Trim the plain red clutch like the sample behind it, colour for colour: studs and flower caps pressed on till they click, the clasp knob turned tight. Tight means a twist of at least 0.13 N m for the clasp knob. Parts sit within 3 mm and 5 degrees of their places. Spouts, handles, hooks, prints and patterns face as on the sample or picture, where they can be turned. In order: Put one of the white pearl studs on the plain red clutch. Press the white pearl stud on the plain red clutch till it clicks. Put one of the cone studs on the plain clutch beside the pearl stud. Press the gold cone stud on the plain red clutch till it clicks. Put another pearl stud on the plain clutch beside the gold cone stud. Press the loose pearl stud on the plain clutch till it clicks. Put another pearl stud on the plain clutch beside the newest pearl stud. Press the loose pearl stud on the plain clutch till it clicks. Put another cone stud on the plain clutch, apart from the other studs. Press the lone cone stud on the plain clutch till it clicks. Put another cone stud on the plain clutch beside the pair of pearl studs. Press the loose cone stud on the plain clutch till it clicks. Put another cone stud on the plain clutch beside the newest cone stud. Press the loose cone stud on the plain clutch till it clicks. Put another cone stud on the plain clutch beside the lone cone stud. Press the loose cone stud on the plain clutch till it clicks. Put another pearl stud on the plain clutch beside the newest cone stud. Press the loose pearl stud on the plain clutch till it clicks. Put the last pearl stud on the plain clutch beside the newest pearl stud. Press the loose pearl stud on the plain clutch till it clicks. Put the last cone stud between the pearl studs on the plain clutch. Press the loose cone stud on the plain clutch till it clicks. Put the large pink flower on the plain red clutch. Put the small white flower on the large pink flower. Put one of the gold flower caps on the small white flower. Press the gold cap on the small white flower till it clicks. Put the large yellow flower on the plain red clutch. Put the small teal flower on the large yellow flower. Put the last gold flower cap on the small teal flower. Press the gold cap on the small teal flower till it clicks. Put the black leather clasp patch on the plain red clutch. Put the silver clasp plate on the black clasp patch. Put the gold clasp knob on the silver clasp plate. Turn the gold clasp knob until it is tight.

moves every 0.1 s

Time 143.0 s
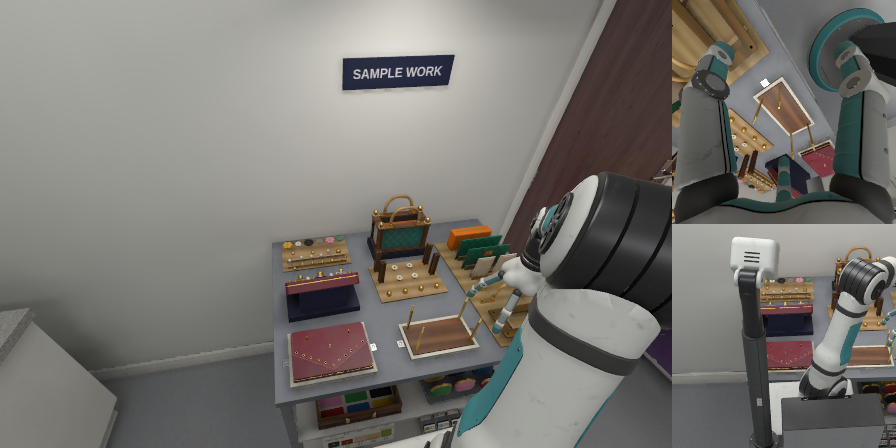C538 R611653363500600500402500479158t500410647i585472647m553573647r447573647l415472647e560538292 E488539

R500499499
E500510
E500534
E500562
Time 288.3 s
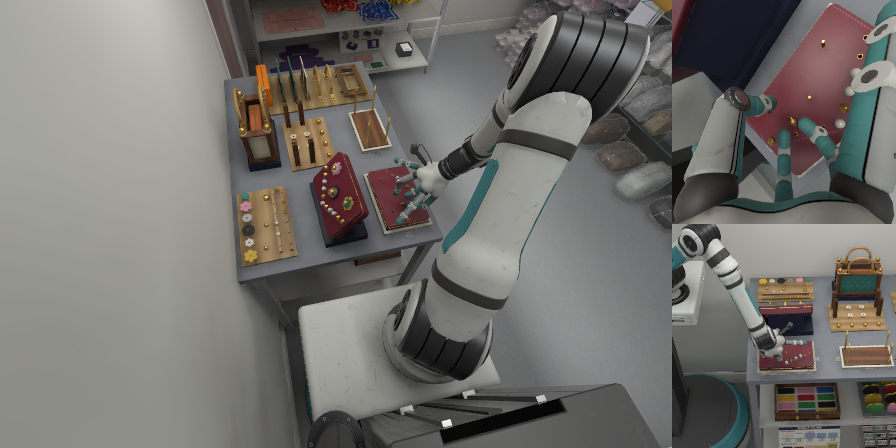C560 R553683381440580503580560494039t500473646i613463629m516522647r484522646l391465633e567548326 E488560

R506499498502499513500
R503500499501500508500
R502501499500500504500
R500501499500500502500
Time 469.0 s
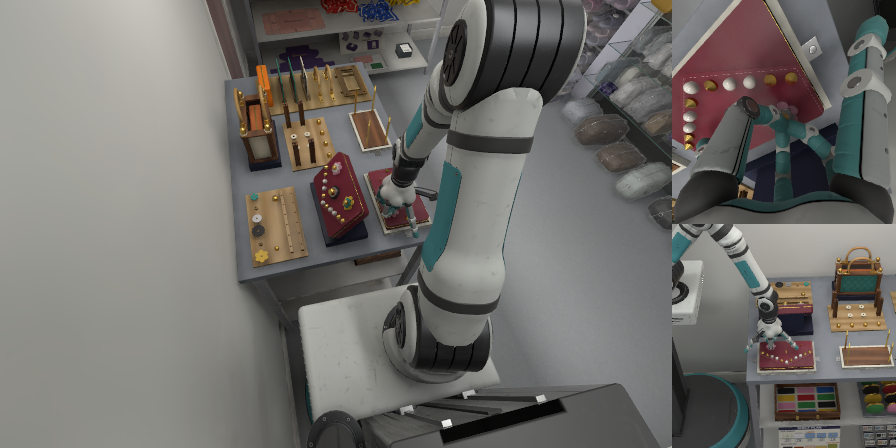C560 R545690374500600501403500474000t500496630i603466638m506505631r495505631l396466637e544540323 E488560

R501520499i498501501r514483483l506502504
Ri498501501l504502503
Ri496501503l503501502
Ri494502504l504501502
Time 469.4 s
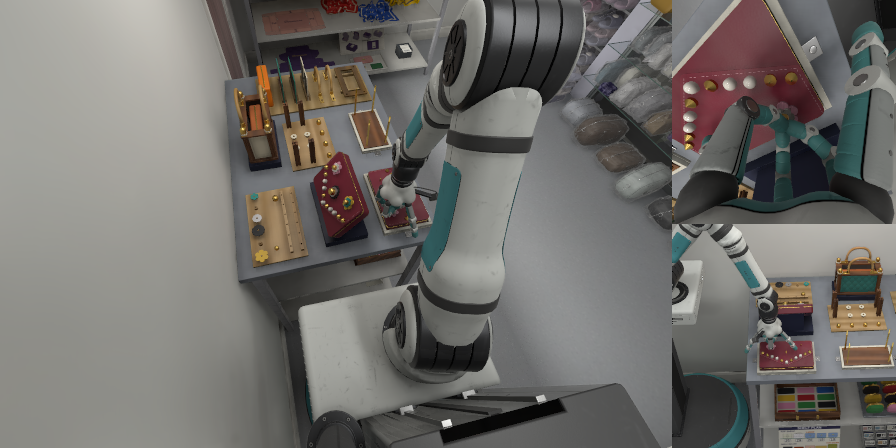C559 R545690375500600501403501474000t500496630i600468640m506505631r495505630l401468640e544540323 E488560

R501518499t500520482m485483483l503501502
R501512499t500513488i501500499m489489489r510489489l497499498
R501505499t500498498i508497494m498501498r501501498l489497492
R501498499t500487502i516495488m504509501r495509501l487496490
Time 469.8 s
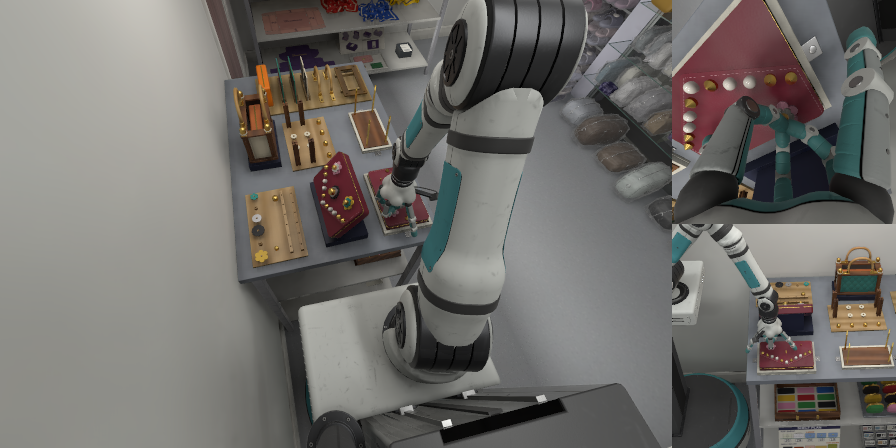C560 R545690374500600501403500474000t500495630i598468641m506505631r495505630l400467639e543540322 E488560

R502490499t500486503i514495489m504510502r494510502l488496490
R501486499i510497492m504508502
R501489499t500496501
R500493498
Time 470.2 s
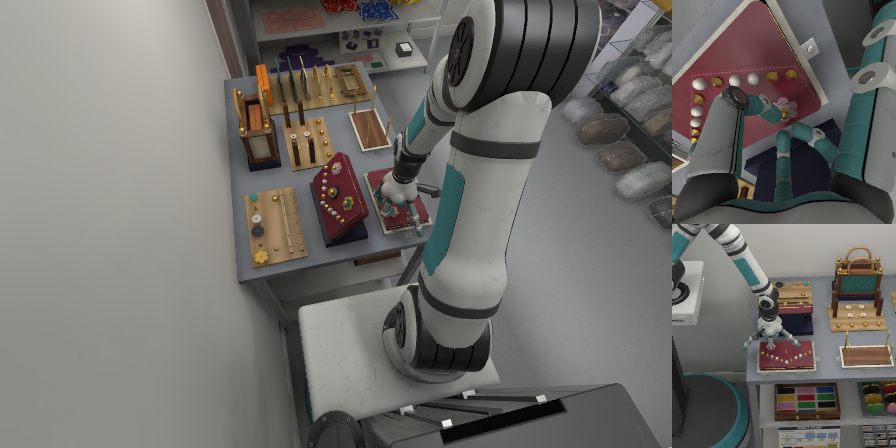C560 R545686373500600500403500474020t500482633i612464630m511514632r489514632l388464630e543538318 E488560

R501495499
hold
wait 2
R500499499
hold
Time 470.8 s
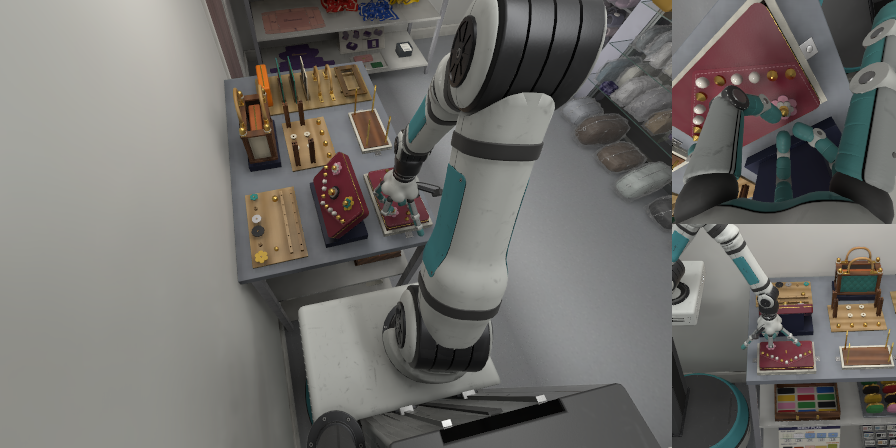C560 R545685373500600500403500474021t500482633i612464630m511515632r489514632l388463630e543537317 E488560

hold
hold
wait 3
R500490499t500496500m502503500r498503500
R499478498t500493500m504506500r496506500
